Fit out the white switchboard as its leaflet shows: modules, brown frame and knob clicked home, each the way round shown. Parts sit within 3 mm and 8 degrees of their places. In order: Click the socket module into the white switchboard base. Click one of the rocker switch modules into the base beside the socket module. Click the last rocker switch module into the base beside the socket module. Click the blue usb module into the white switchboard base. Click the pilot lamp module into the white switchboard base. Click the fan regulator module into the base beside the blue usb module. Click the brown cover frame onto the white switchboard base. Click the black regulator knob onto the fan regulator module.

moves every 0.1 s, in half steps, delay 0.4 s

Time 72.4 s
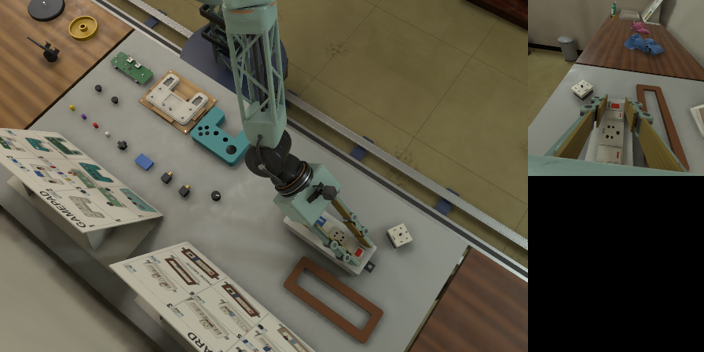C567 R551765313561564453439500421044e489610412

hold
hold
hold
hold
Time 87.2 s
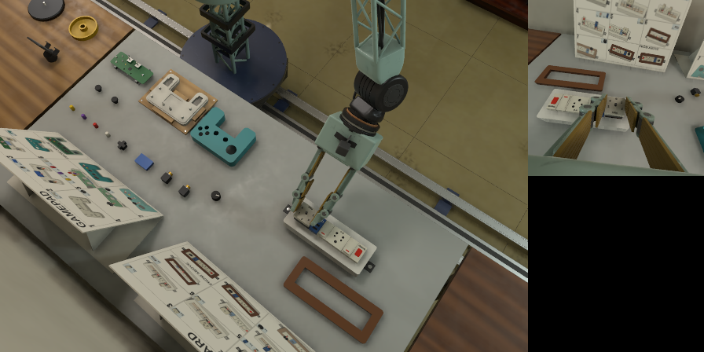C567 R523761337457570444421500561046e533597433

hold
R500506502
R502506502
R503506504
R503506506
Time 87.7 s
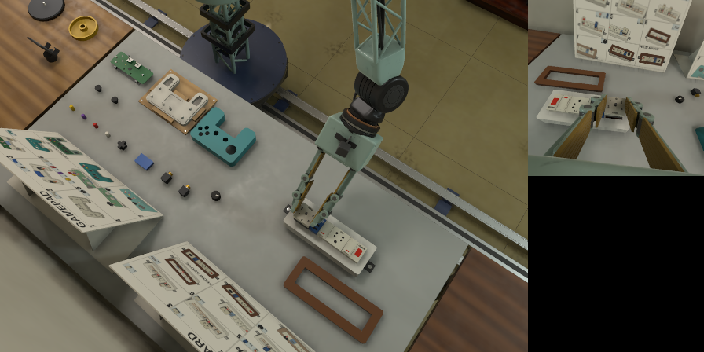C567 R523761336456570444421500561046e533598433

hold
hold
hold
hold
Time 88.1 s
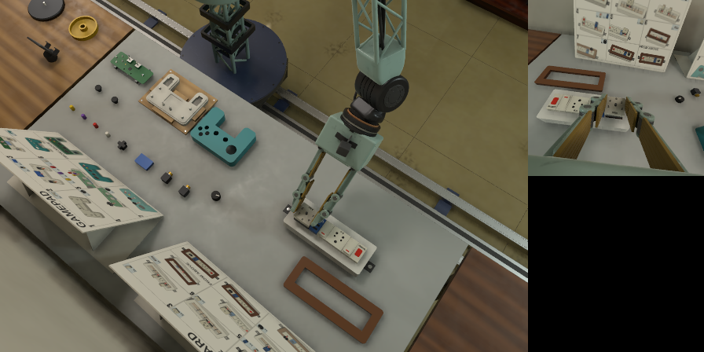C567 R523761337456570443421500561046e534598433

hold
R500504500
R500506500
hold
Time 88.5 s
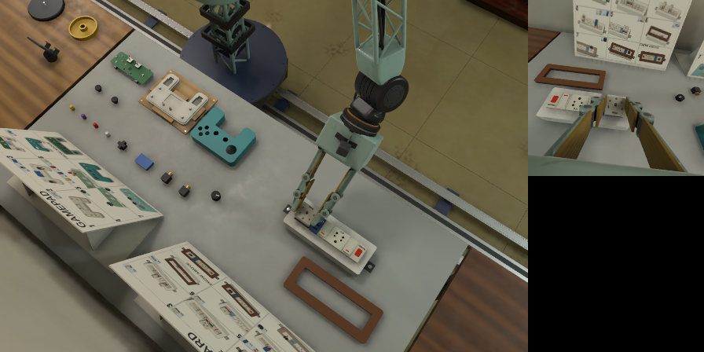C567 R523762337457571444421500561046e534598433

hold
R500500500
hold
R500500500500502500510
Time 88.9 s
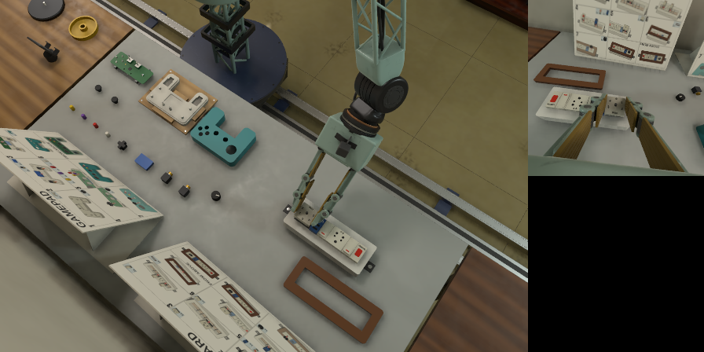C567 R523763337457571444421500561046e534598433

R500500500500502500508
R500500500
hold
hold
hold
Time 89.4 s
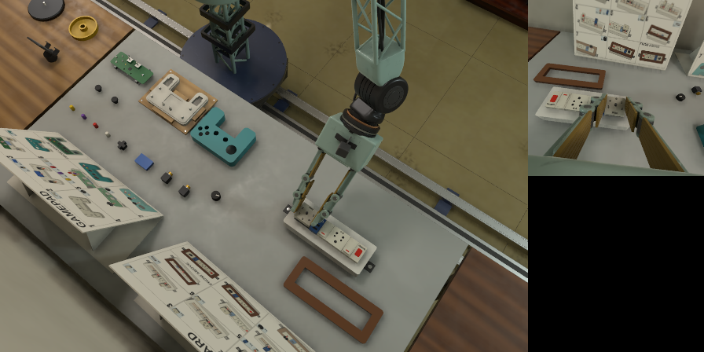C567 R523763337456571444421500562046e534598433

hold
R500496498
R498492498
R498490498
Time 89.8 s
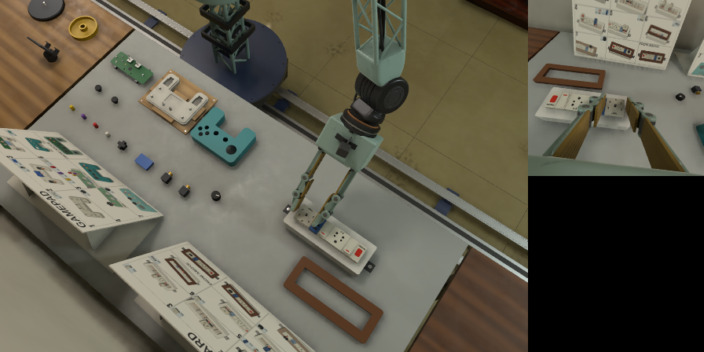C567 R523763337456571444421500562054e534599433

R498492498
R498492498
R498492498
hold
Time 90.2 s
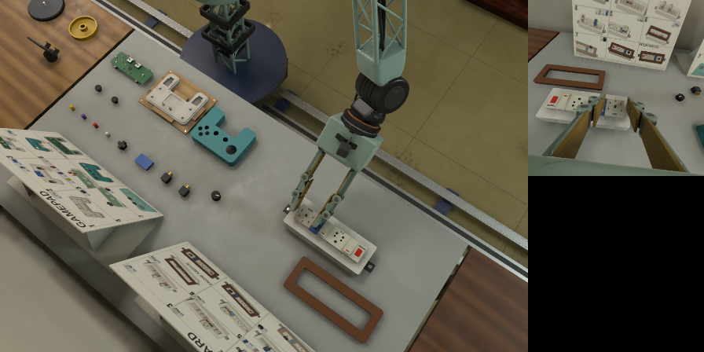C567 R523762337456571444421500562054e534598433

hold
R500500500500500500466
hold
hold
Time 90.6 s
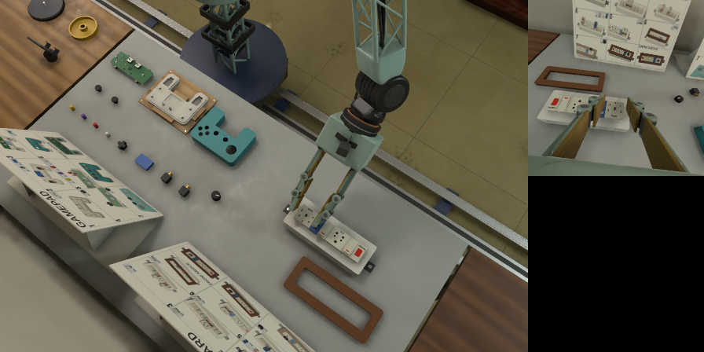C567 R523760337456571444421500562054e533597433

hold
hold
hold
hold
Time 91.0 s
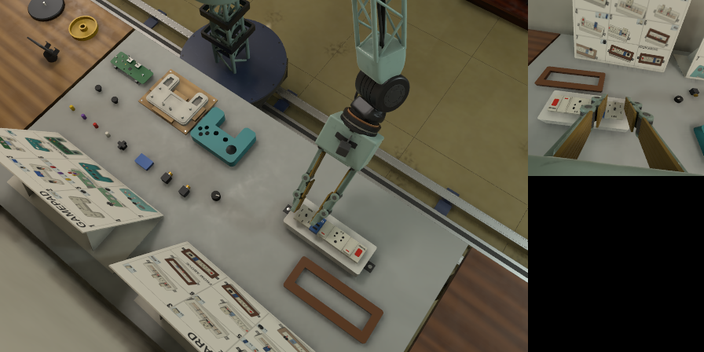C567 R523760336456571444421500562037e533596433

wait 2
R500504500
R500508500
R500512500
R500510500
R500510500
R500510500
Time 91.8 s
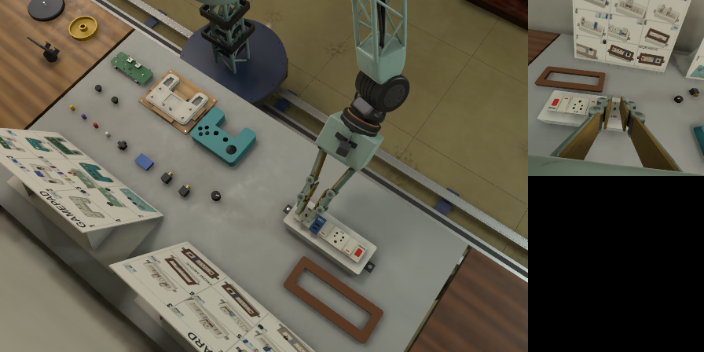C567 R523760337456571444421500562020e533597433

R500510500
R500510498
R500512498
R500516498
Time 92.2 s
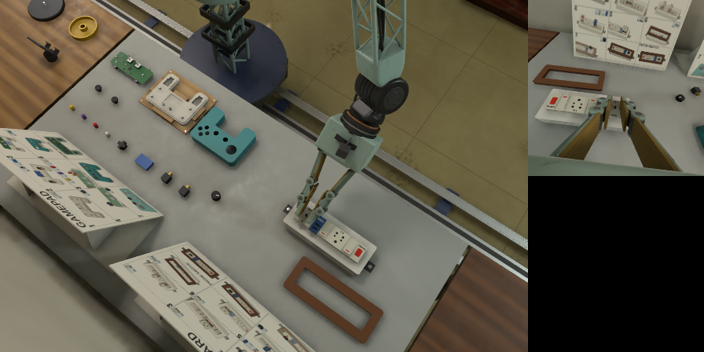C567 R523762337456571445421500562020e533598432

R500520500
R500522498
R498522498
R500502498500500500500
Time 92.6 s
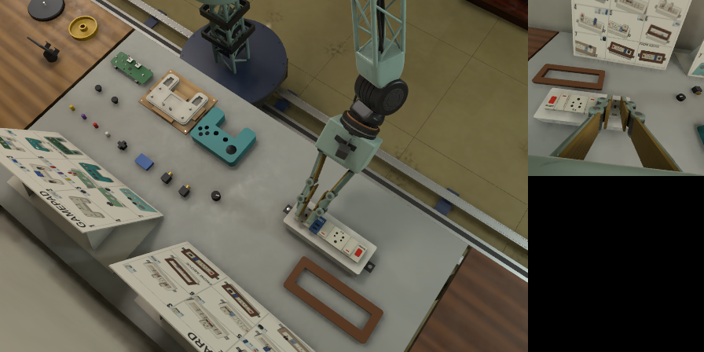C567 R523763337456570444422500562020e534600432

hold
hold
hold
hold
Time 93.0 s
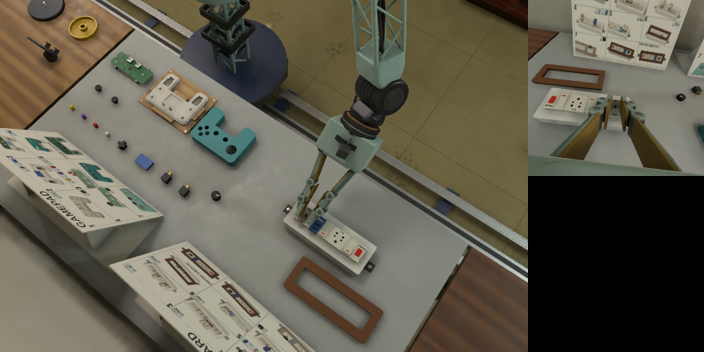C567 R523764337456570444422500562020e534600432

hold
R500494500
R500488500
R500488500
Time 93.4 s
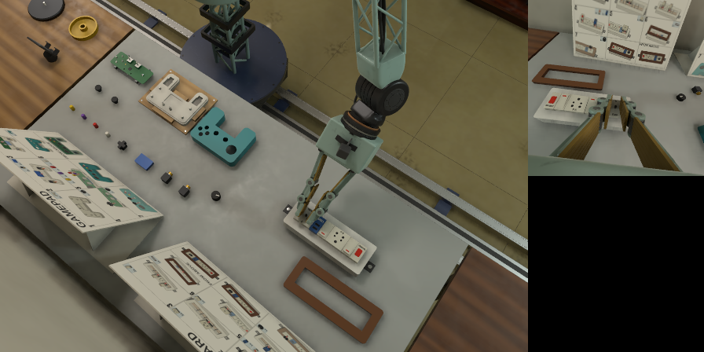C567 R523764336456570444422500562020e534600432

hold
hold
R500494500
R502488502500498500500
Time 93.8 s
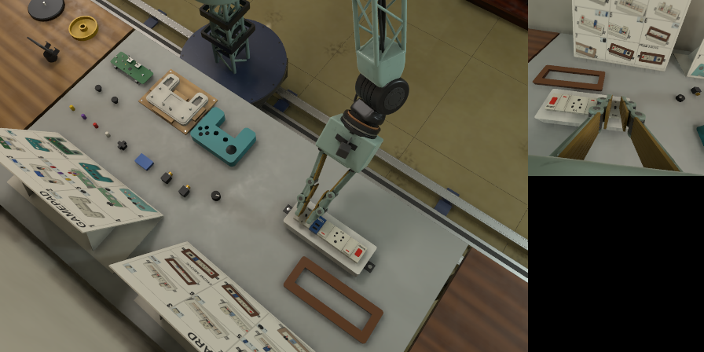C567 R523762337456570444422500562020e534599432

R502478502500494500500
R502472500498488500500
R499470494496478499500
R498472488494468499500
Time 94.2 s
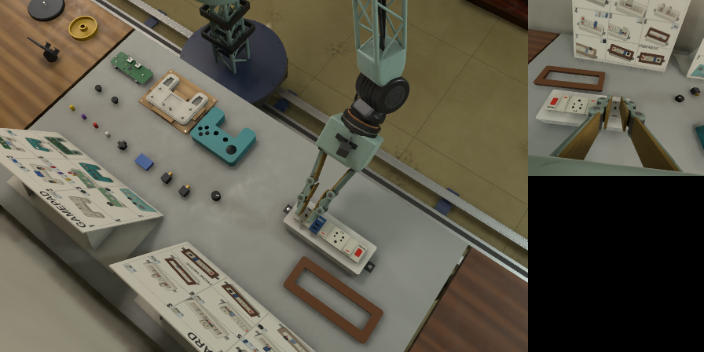C567 R523761336456570444421500562020e534598433

R496482481496464498500
R499488478497462496540
R502494472495462493540
R500498468495464491540
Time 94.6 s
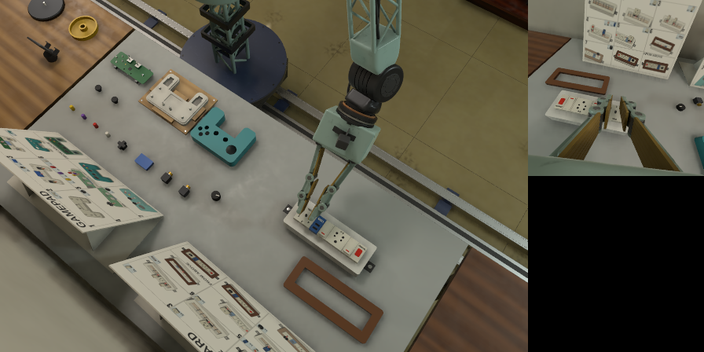C567 R523755336463569437415501552020e531592435

R500500466497464490540
R501500464497464490540
R501502462498464488539
R503504460500464488500
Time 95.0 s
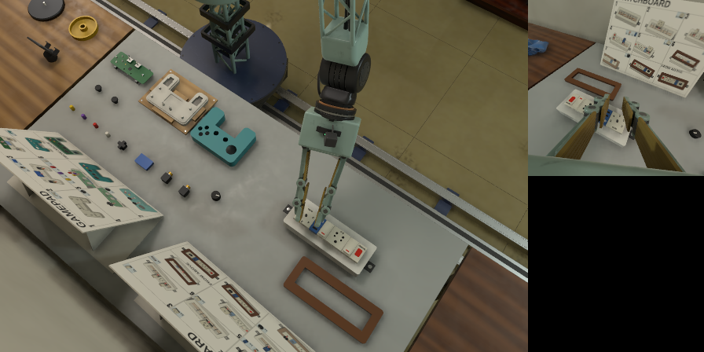C567 R523753331482567428404504528040e522587433

R501506458502464488500
R503506458501464490500
R501508458501464492500
R501508458501462494500
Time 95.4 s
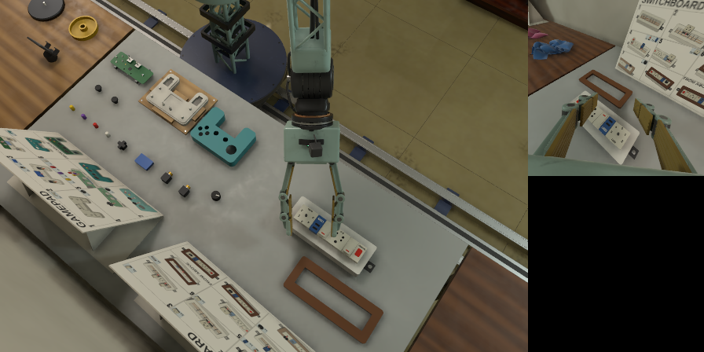C567 R524753323503566425401510505098e509587428

R501508458501462496500
R501510458500464498500
R503512460500464500500
R501514460499462504500
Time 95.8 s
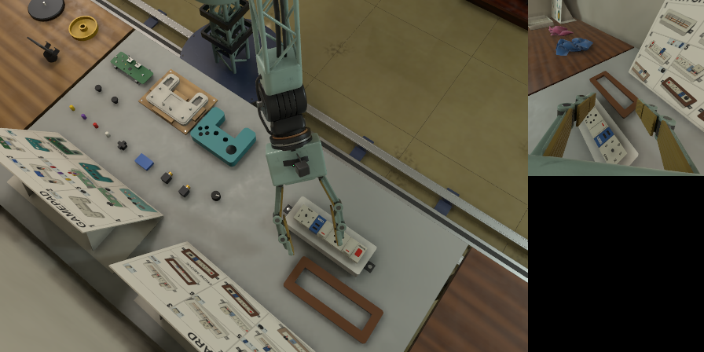C567 R525755315523567429403514482101e496590422

R501514460497462506500
R503514460495464507500
R505514460495462507500
R507516465495462507500
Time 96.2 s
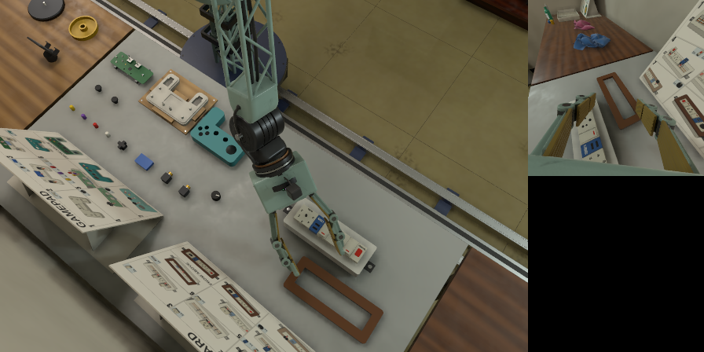C567 R525757306539568437410513458101e485596417

R502520466495464507500
R505522474497468508500
R503520480497476506500
R500514488498486504500
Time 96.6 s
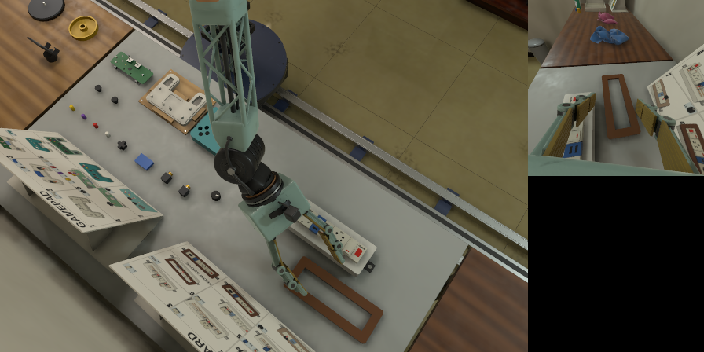C567 R526760298550569448424505435101e478605413

R499508494498494502500
hold
hold
hold
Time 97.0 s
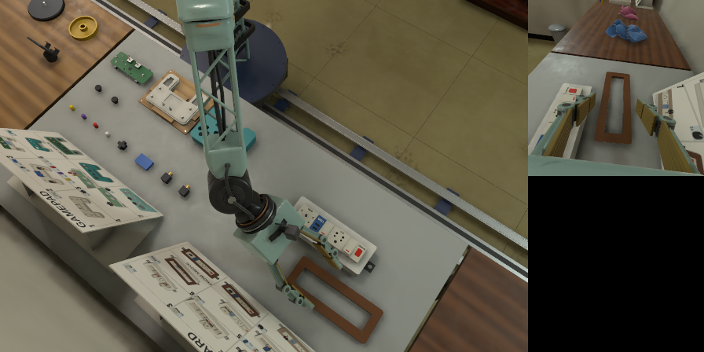C567 R527764293555572458439501421101e474615409

hold
R500500498
hold
hold
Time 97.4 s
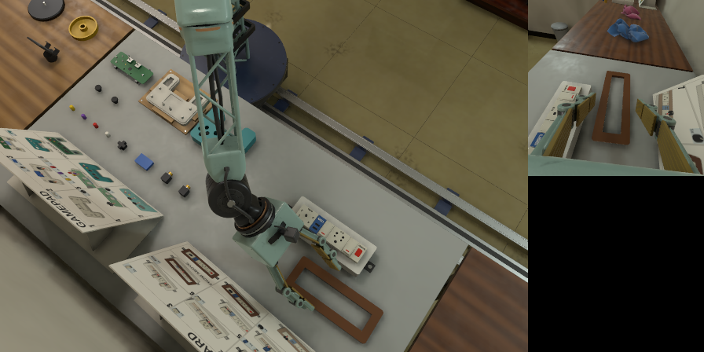C567 R527765293556572459440500420101e474617408

R502500500
R504504499
R509510495
R516520488
R522526483
R527532481
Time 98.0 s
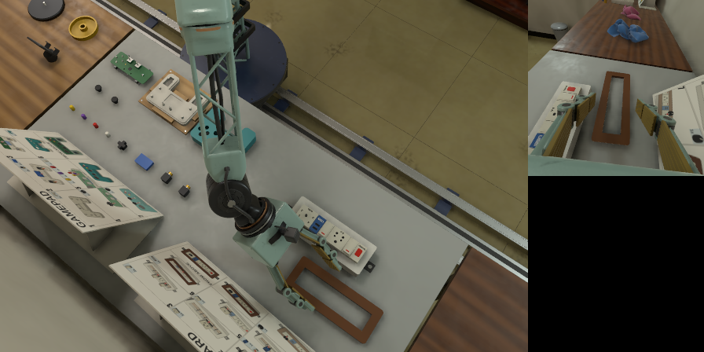C567 R527765293556572458440500420101e474617408

R527534481498500498500
R522528483
R518522486
R511512491
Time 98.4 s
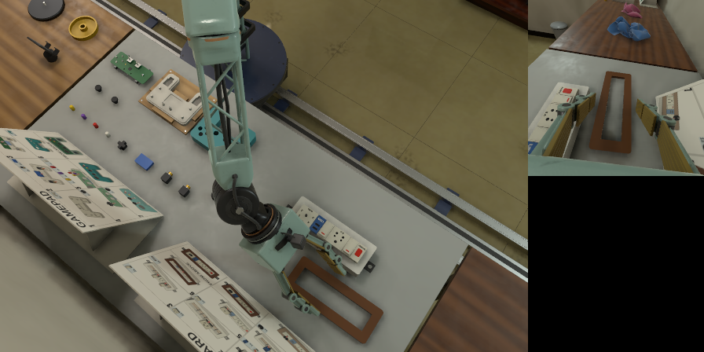C567 R531769290556572459441500419101e476622407

R507508495
hold
hold
hold
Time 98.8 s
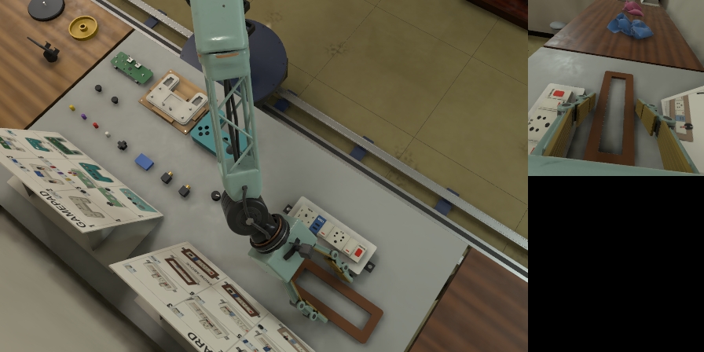C567 R535775287557572459441501419101e478630405

R500500500500500500481
hold
hold
hold
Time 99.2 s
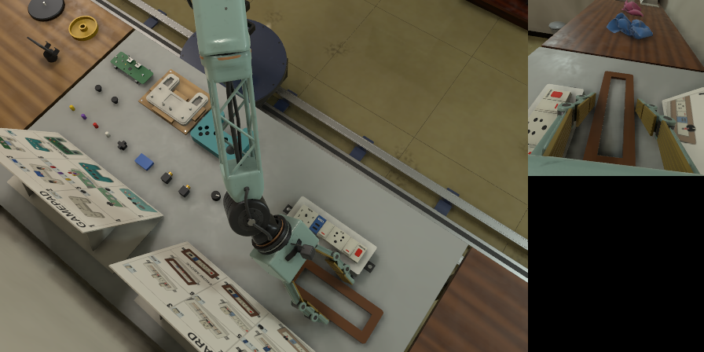C567 R536775287557571458441500420101e479632405

hold
hold
hold
hold
